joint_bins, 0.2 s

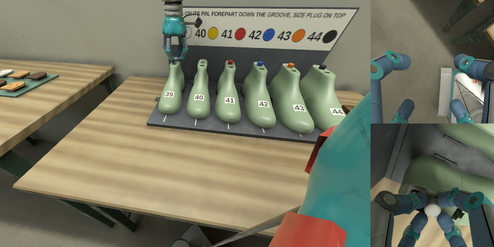R joints 75 51 -82 54 -84 76 86, 586 -384 142, 0 0 -100, -36 93 0, 20, tips 0 -17 122, 17 0 122, 0 17 122, -16 0 122. L joints 49 83 -48 135 -107 80 23, 385 325 224, 31 0 -95, 71 -66 23, 65, tips 0 39 123, 39 0 123, 0 -39 123, -39 0 123. Torso joints 511. Base. Head -40 43. Camera 139 -54 310, 56 -47 -68, -65 -76 0

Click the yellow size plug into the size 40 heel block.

132 135 129 136 129 133 131 47 128 127 129 129 128 129 128 129 128 127 128 128 128 128 128 128 128 128 128 132 128 128 128 128 128 128 128 128 128 128 128 128 128 128 128 128 128 128
